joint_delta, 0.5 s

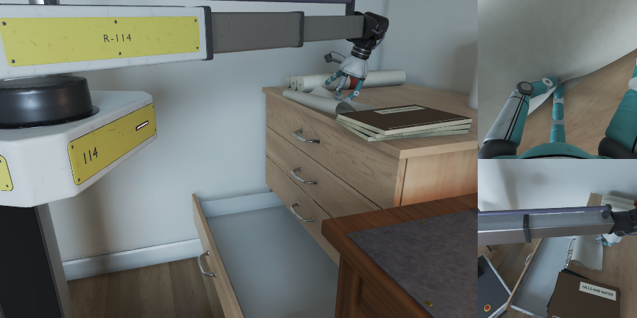R joints -53 256 256 18 -97 -3, 541 785 855, -32 10 -94, 52 85 -9, 69, tips 0 -8 147, 97 56 127, -5 5 145. Torso joints 606. Camera 463 -471 1100, -20 91 -35, 98 21 -2

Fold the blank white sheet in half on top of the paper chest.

R501478478501594478496t500505497m500496500
